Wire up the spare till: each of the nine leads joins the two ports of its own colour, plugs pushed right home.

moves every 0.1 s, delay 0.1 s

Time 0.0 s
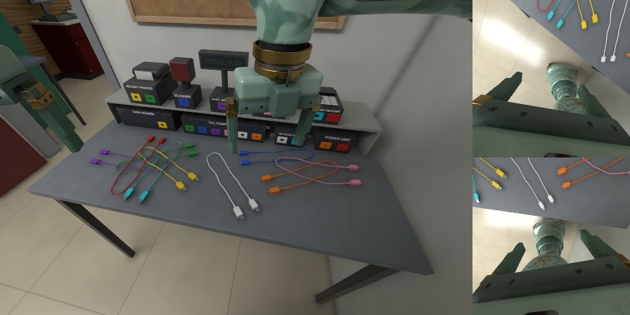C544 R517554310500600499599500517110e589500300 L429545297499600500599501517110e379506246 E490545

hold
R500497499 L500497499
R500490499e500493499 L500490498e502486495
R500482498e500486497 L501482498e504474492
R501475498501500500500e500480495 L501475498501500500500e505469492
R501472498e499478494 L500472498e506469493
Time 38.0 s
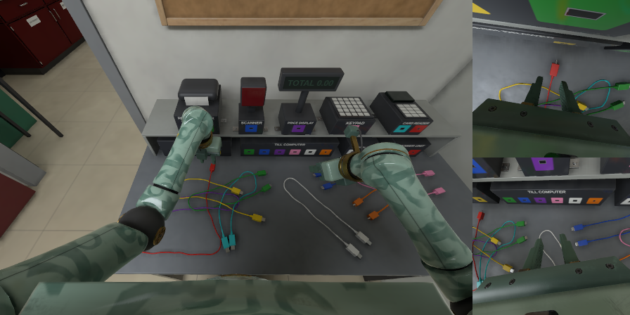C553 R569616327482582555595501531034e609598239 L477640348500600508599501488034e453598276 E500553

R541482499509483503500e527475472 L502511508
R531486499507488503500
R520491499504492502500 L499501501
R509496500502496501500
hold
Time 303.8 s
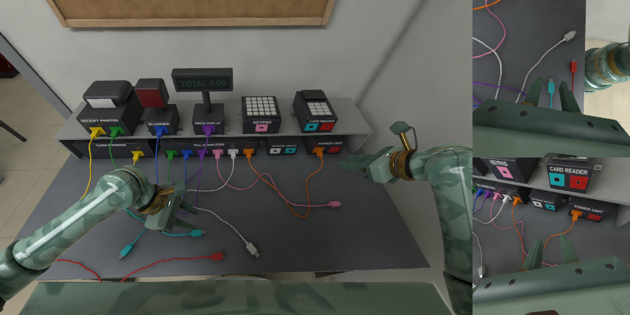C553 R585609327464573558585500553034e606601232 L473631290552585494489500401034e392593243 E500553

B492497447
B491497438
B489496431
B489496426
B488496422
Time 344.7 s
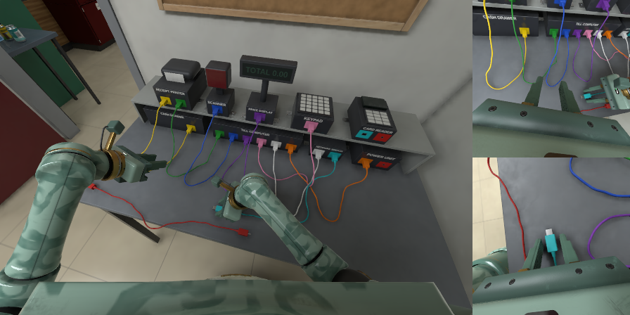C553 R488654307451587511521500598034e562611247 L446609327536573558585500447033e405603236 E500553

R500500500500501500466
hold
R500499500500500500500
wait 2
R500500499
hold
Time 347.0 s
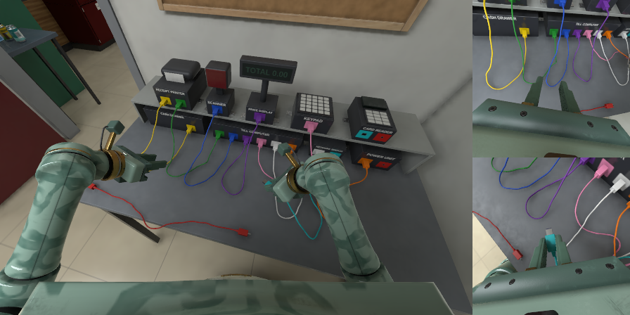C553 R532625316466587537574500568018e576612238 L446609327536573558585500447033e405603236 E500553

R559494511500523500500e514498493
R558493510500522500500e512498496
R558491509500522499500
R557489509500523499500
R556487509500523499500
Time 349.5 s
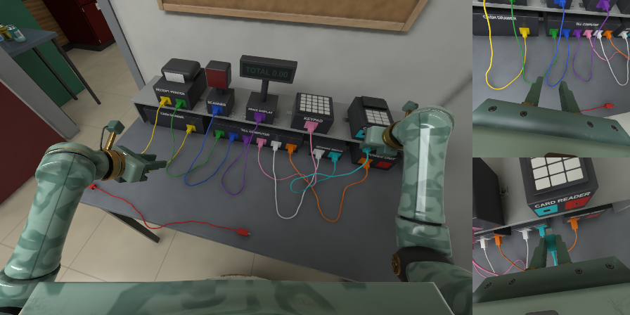C553 R611613346513587548597500475018e595602257 L446609327536573558585500447033e405603236 E500553

R507499519
R505499515
R503499512
R503499510
R503500510501500500500
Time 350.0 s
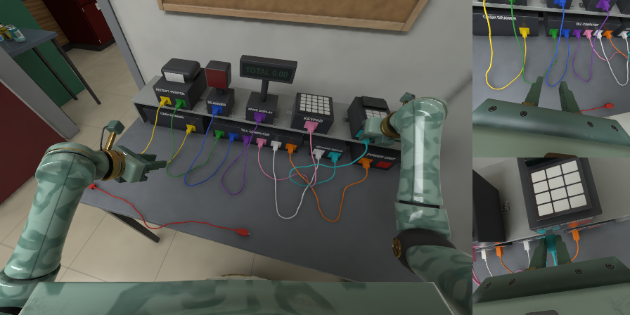C553 R614613355513586548597500474018e596598264 L446609327536573558585500447033e405603236 E500553

R503500511502500500500
R503500511
R503500512
R503501510
hold
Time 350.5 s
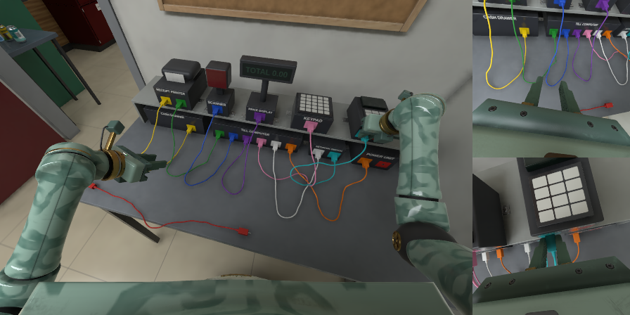C553 R615613358513587548597500474018e597596268 L446609327536573558585500447033e405603237 E500553

hold
hold
R502500508
R502500506
R501500503
R500499500501500500507
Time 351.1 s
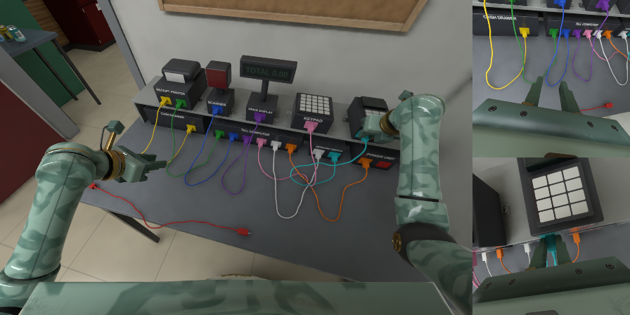C553 R615613357513587548597500474018e597596267 L446609327536573558585500447033e405603236 E500553

R500499500
R499499499501500500515
R499496498
R499493495
R498486489
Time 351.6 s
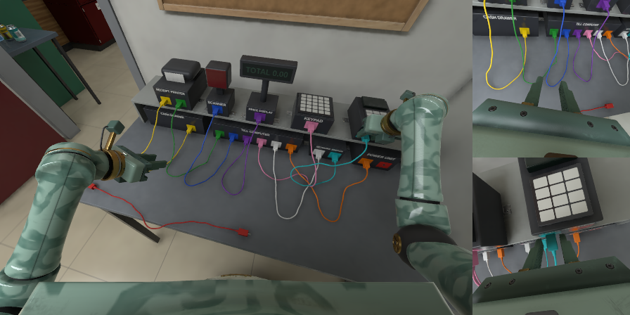C553 R615612356513586549597500474033e596597265 L446609327536573558585500447033e405603236 E500553

R495480482500499500500
R490477472499496500500
R484481465497492501500
R477489461495484501500
R471498462493476500500e509504480
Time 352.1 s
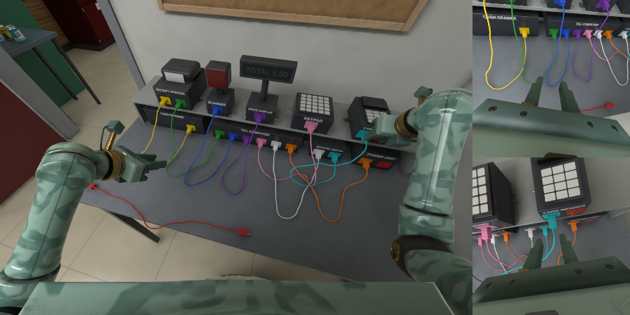C553 R609602343508587548598500482033e595599262 L446609327536573558585500447033e405603236 E500553

R468504466492471500500e531494474
R467508469491468499500e545483473
R468511471490466499500e540481480
R468512473490465498500e524486490
R468511478492465497500e517488497
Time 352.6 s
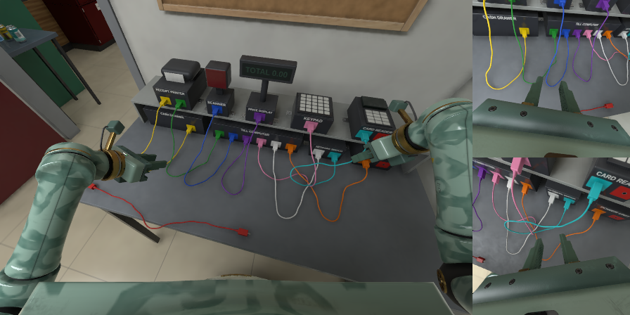C553 R592606326487594533593499537033e609596250 L446609327536573558585500447033e404603236 E500553

R469510482494465497500e514488502
R472510486495465497500e506492507
R473510490496465497500e502494511
R474510494497465497500e500494514
R475510496498465497500e496497515
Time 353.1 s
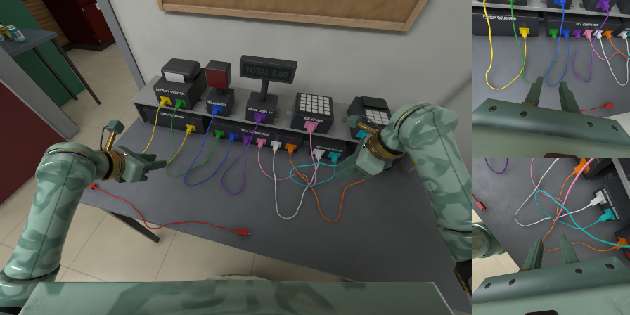C553 R577611318479597513552500585033e614591252 L446609327536573558585500447033e405603236 E500553

R475509497499465498500e495497516
R475509497500466498500e494498516
R476510497500466498500e494497516
R476510496500466499500e491499515
R475509495500466500500e491498515
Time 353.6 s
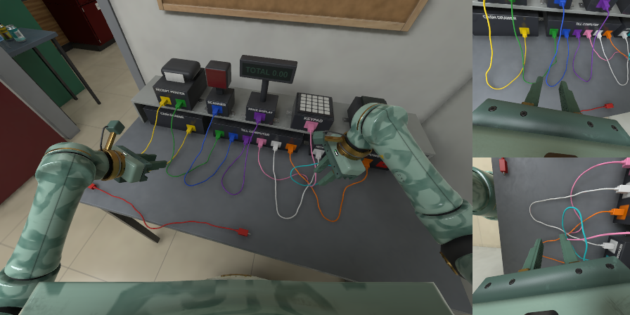C553 R564617317480598498490501600033e611589261 L446609327536573558585500447033e405603236 E500553

R475509494500466500500e489499515
R476509494500466500500e489499515
R476509494500466501500e487500515
R475509494500465501500e487498516
R475509493499465501500e487496517
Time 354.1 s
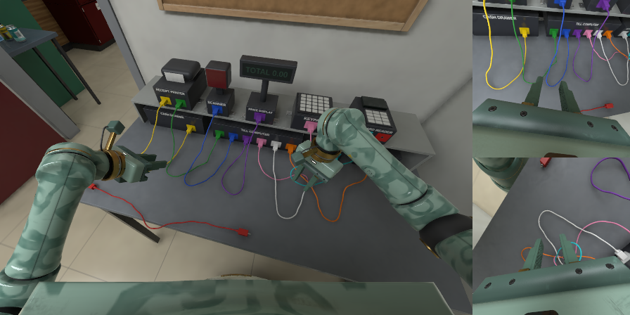C553 R551622314485598486433501574033e605589269 L446609327536573558585500447033e405603236 E500553

R475509492498466501500e485497517
R476509492498466502500e483498517
R475509492497466502500e482497518
R476508491497466501500e481494519
R475508488496466500500e478495518
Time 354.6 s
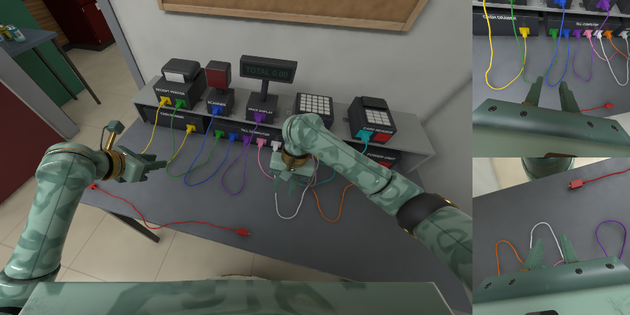C553 R538627310495597475402500519033e597587278 L446609327536573558585500447033e405603236 E500553

R475509486495466500500e476495517
R475509483494466500500e474492519
R475508482494467499500e472491519
R475508479493467497500e467490519
R474509477493467496500e462489518
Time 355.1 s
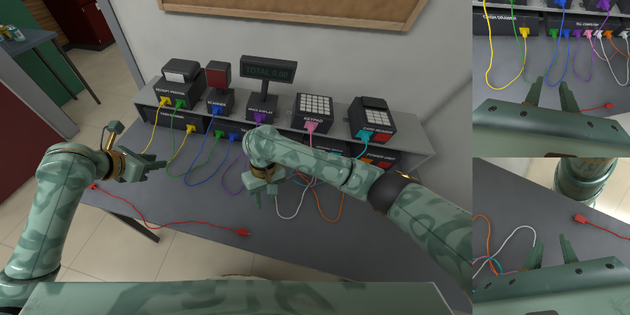C553 R524632301515594468410500457033e584583288 L446609327536573558585500447033e405603236 E500553

R474509476493467495500e458489515
R475509476494468494500e455490511
R479512480495473494500e458495504
R483516484496479495500e463499499
R489515490498487497500e476503496
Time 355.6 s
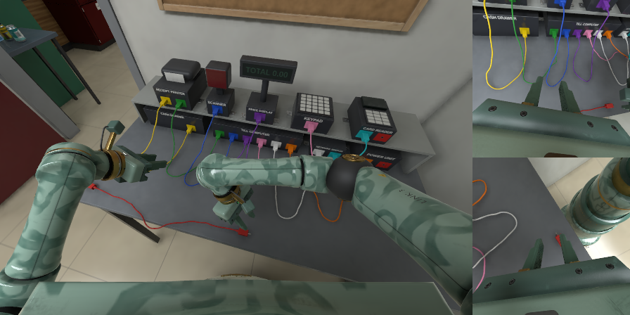C553 R512639290542587474447500415033e561578295 L446609327536573558585500447033e405603236 E500553

R495511495499493499500
R499507498
hold
hold
hold
R500503499501500500504
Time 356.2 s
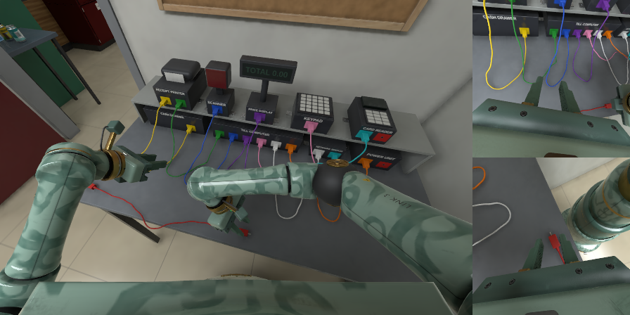C553 R510643288546586476455499411033e555580293 L446609327536573558585500447033e405603236 E500553

R500507499
R500512498500501501500
R500516498501501502500
R501518498
R501516499
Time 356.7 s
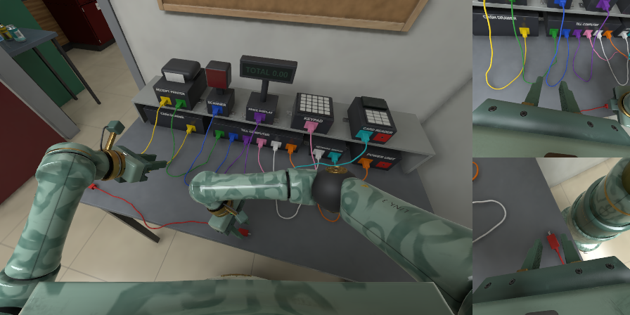C553 R510648287545586477454500411037e555584290 L446609327536573558585500447033e405603236 E500553

R500512499
R500507499
R500503500
hold
hold
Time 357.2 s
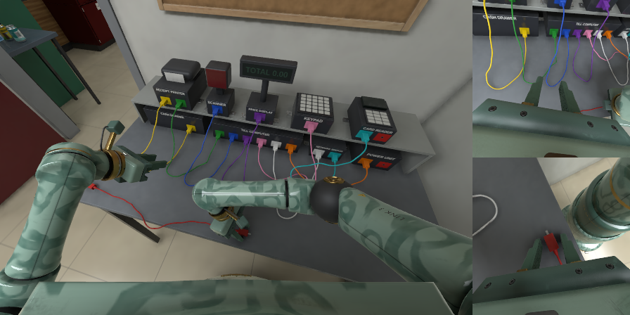C553 R510654287544587477454500411037e554587287 L446609327536573558585500447033e405603236 E500553

R500499500500500500463
hold
hold
hold
hold
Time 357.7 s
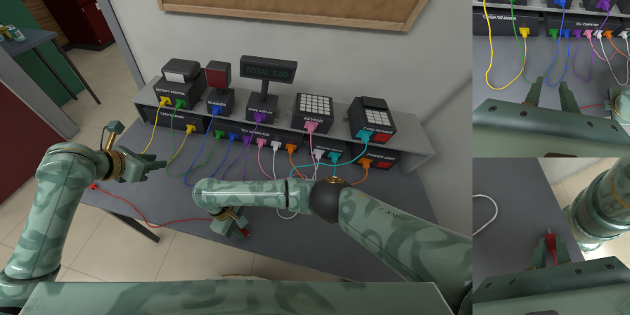C553 R510653287544587477454500411018e554587287 L446609327536573558585500447033e405603236 E500553

hold
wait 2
R500493499
R501485499500502500500
R504474500500506501500
R509467500501512501500
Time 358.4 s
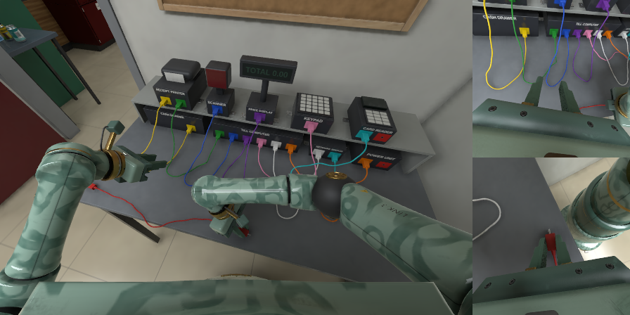C553 R510649287544587477452500412018e555585289 L446609327536573558585500447033e405603236 E500553

R515467499501520502500
R520471499501527503500
R523476500502532503500
R525480501503534502500e550491498
R526482500502535502500
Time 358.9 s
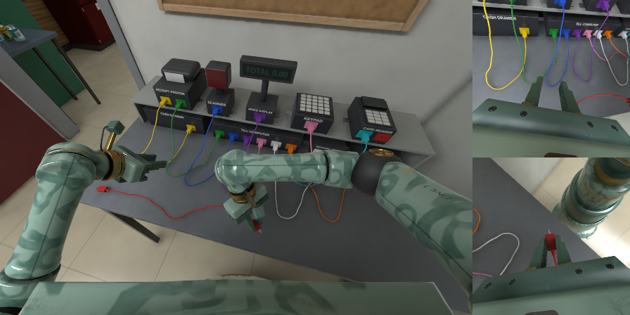C553 R519634287526590465419500441018e573575296 L446609327536573558585500447033e405603236 E500553

R527484499501535501500
R529486498500535500500
R530487497499535500500
R532488497498535500500
R534490496497534501500
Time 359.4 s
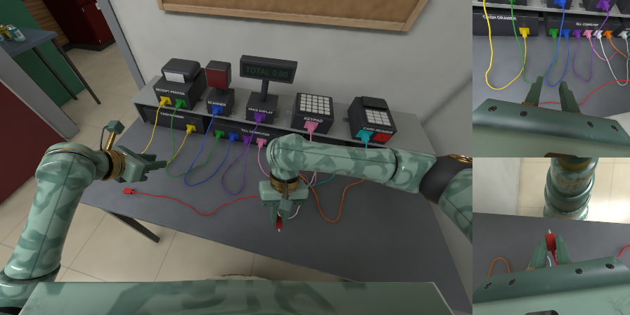C553 R534626286499591458400500503018e601570289 L446609327536573558585500447033e405603236 E500553

R535492495496534501500
R536493494495534502500
R537494494495534503500
R537495494495533504500
R537495496496534504500
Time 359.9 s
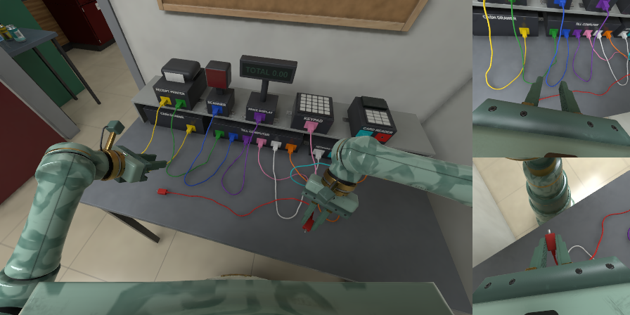C553 R553622284469587461421499562018e627563267 L446609327536573558585500447033e405603236 E500553

R536495497497534504500
R534497500498534503500
R531498504499534501500
R526499510501533497500
R521501514501533493500
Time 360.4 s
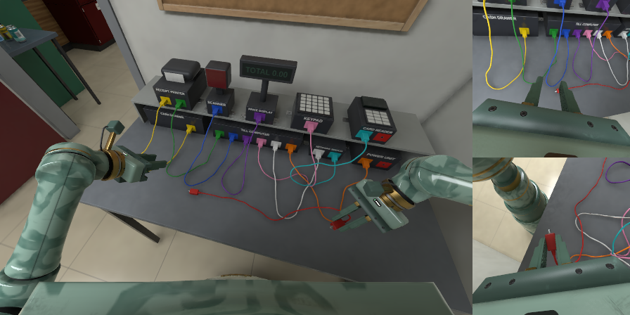C553 R571620284448584485473500596018e640546242 L446609327536573558585500447033e405603236 E500553

R517504519501532489500
R514505523500531486500
R515506525498532486500
R519506525497533488500
R525505524497533491500
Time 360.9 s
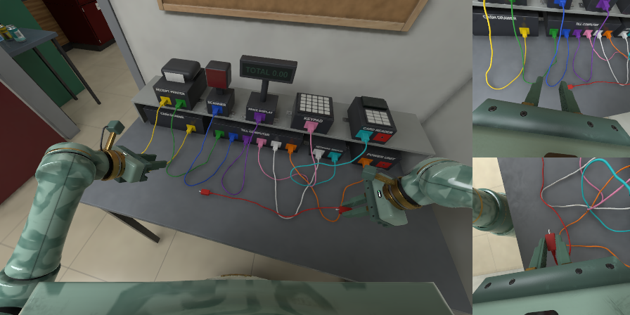C553 R580623295466594511531500595018e641542238 L446609327536573558585500447033e405603236 E500553

R529504523497534494500
R533504521497535496500
R537504520498535498500
R541503519500535500500
R544502518502535501500
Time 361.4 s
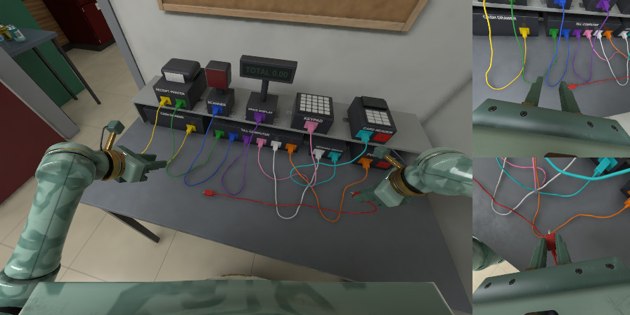C553 R597625307485597521581500558018e641543240 L446609327536573558585500447033e405603236 E500553

R548502517505533502500
R551504516507532502500
R553505515510530501500
R553507514512528500500
R549512515512524500500
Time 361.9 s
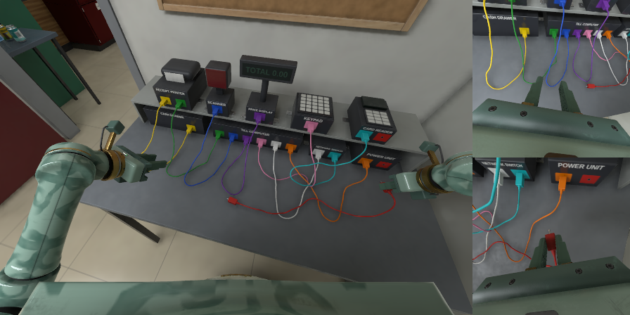C553 R624628316499593537600500502018e642540236 L446609327536573558585500447033e405603236 E500553

R542517517510519499500
R532523519507513498500
R522527521505508499500
R513528522503504499500
R508526521e491525522
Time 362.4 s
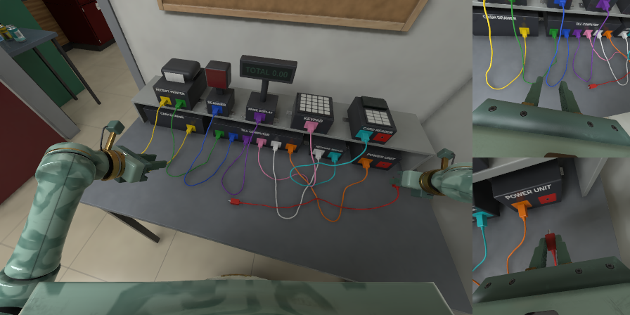C553 R642639326512587549597501475018e640547240 L446609327536573558585500447033e405603236 E500553

R504520516
R501513511
hold
R499501501
hold
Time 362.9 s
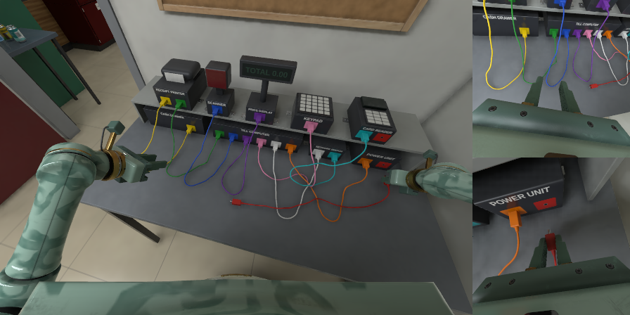C553 R644647332513586549597500474018e637556248 L446609327536573558585500447033e405603236 E500553

hold
R501500504
R503500508
R505499514
R506499519
R507499521
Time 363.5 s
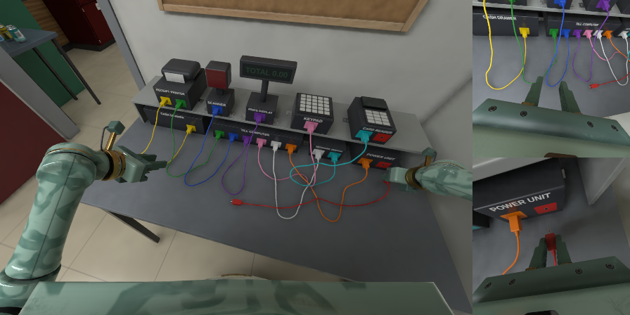C553 R645647335513586549597500475018e636557250 L446609327536573558585500447033e405603236 E500553

R506499519
R504499515
R503499512
R503500510501501500500
R503500509
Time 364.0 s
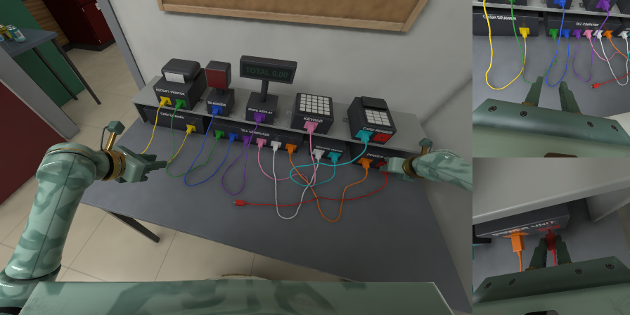C553 R648647345513586549597500475018e632561257 L446609327536573558585500447033e405603236 E500553

R503500511502500499500
R504501513
R504501513
R503501511
hold
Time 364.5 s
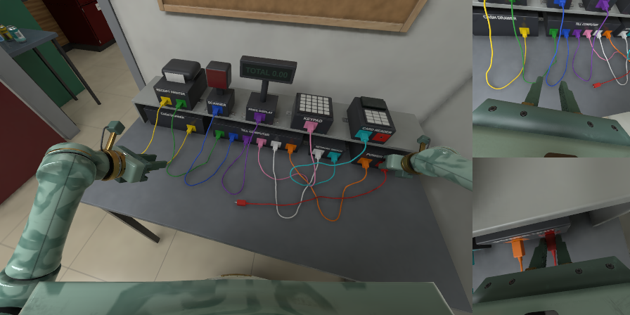C553 R649647348513587548597500475018e631563261 L446609327536573558585500447033e405603236 E500553

hold
hold
R502501508
R502501506
R501500503502500500500
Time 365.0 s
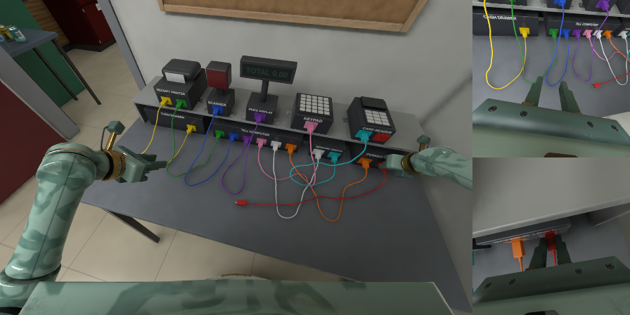C553 R649647347513587548597500474018e631563261 L446609327536573558585500447033e405603236 E500553

R500500500501500500508
R499500500
R499499499501500500516
R499496498
R499492495
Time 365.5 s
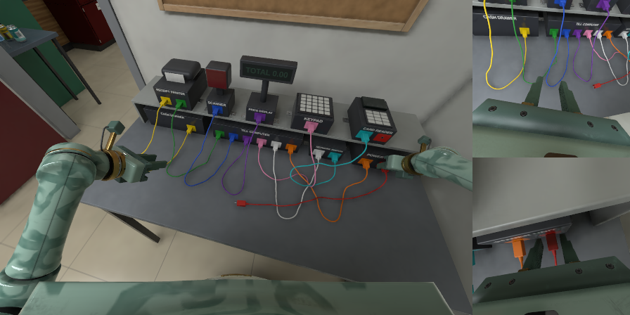C553 R649647346513586549597500474034e631562259 L446609327536573558585500447033e405603236 E500553

R497484488
R494477480500499500500
R488474470499497501500
R480475464497494501500
R470477463494487501500
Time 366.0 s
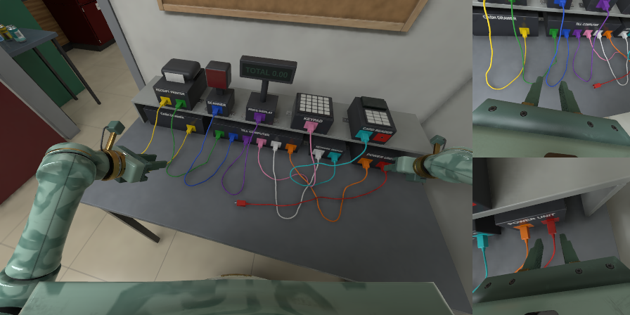C553 R645637336511587549597500477034e637554249 L446609327536573558585500447033e405603236 E500553

R460479465491481501500
R453482469489477501500
R449483473489474500500
R447484477489471499500
R445484480489470498500
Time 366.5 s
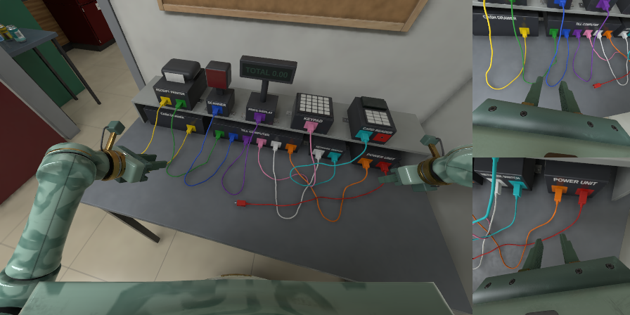C553 R622626320496594535599499515034e641542239 L446609327536573558585500447033e405603236 E500553

R444487486490470498500
R443489492492470498500
R442492498494470497500
R442494502496470497500e489520534
R442497504498472498500
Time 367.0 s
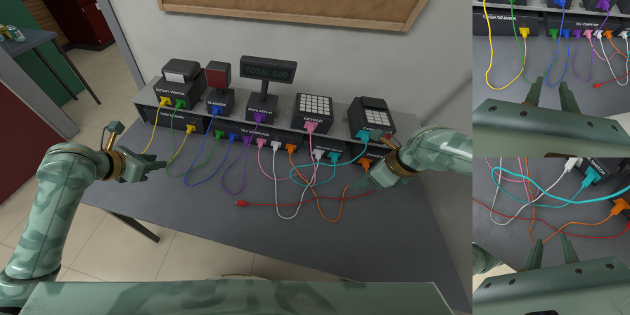C553 R593621315487598516576500564034e639547246 L446609327536573558585500447033e405603236 E500553

R443498506499475499500
R443501506499478500500
R443503505500479501500
R443506502501482503500
R443508498502484504500
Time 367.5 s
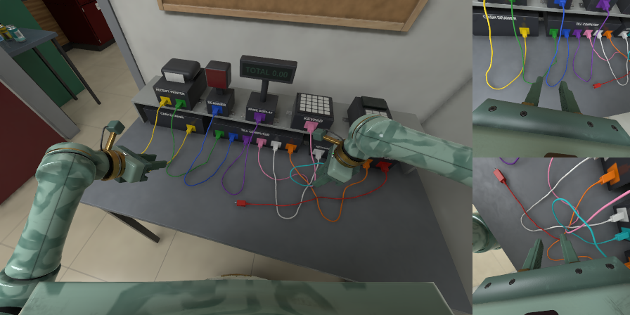C553 R562621318482598508542500591034e629558266 L446609327536573558585500447033e405603236 E500553

R443510495502486505500
R443512494502488506500
R444515494502490508500
R445518493502491511500
R446521493502492512500
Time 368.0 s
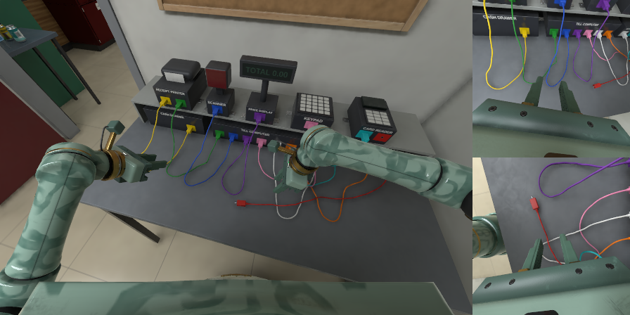C553 R532628316470595506520501598034e614570278 L446609327536573558585500447033e405603236 E500553

R448523494502493513500
R457525495502495511500
R467526496502496509500
R481521497501498506500
R492515498501499503500
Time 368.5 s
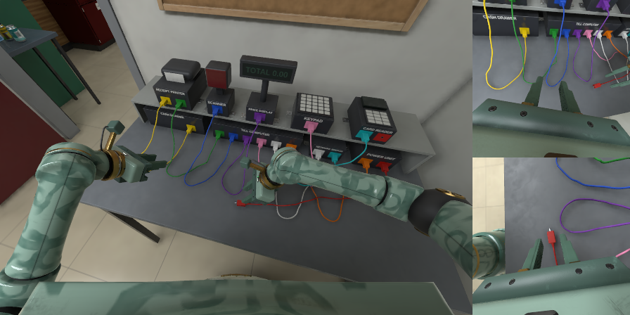C553 R509640313452587504508500600034e601584279 L446609327536573558585500447033e405603236 E500553

hold
R501502500
hold
hold
R500500500
Re496511491
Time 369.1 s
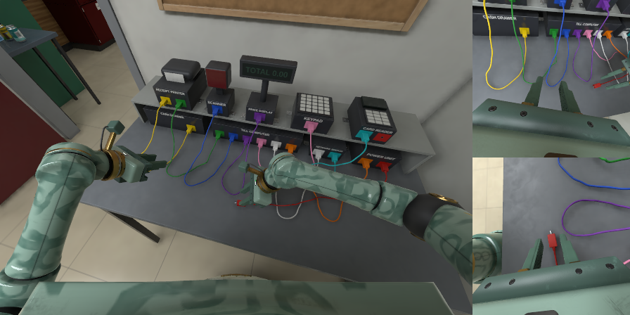C553 R508643313450587504508500600034e599586277 L446609327536573558585500447033e405603236 E500553

Re491521481
Re488526476
Re485525476
Re482525476
Re478523475
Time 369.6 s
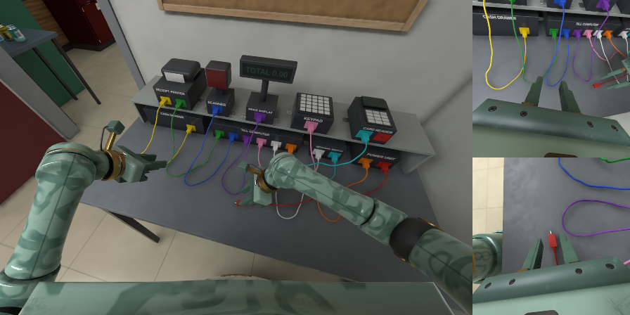C553 R508643313450587504508500600034e594596269 L446609327536573558585500447033e405603236 E500553

Re475522475
Re478517479
hold
R499500500500500500500
hold
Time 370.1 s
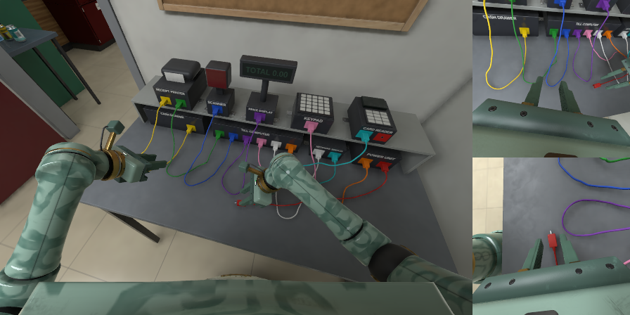C553 R508643313450587504508500600034e584605258 L446609327536573558585500447033e405603236 E500553

R500499499
R500499499
R500502499
R499505500
R499509500500501500500
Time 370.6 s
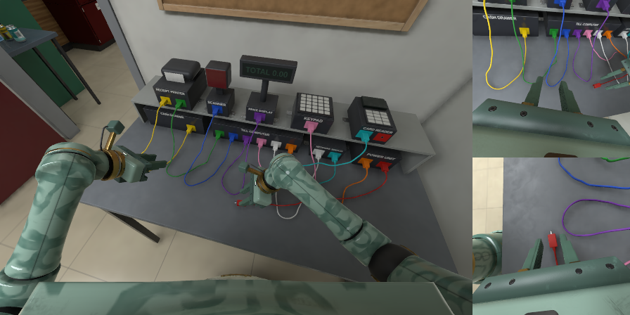C553 R508644313450587504508500600034e584605258 L446609327536573558585500447033e405603236 E500553

R498514499
R498517499
R498517499
R500513499
R500508499
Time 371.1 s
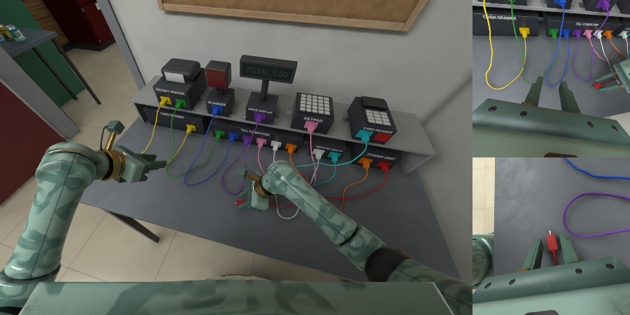C553 R507652312450587504509500600034e582606256 L446609327536573558585500447033e405603236 E500553

R500504500
hold
hold
R501500500500500500466
hold
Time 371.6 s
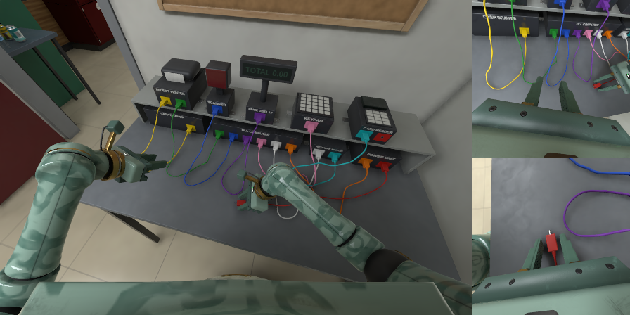C553 R507653312450587505509500600034e582607256 L446609327536573558585500447033e405603236 E500553

hold
hold
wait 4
R500492499e499501499
R501483499500501501500e502499500
R505471500500501502500e509496502
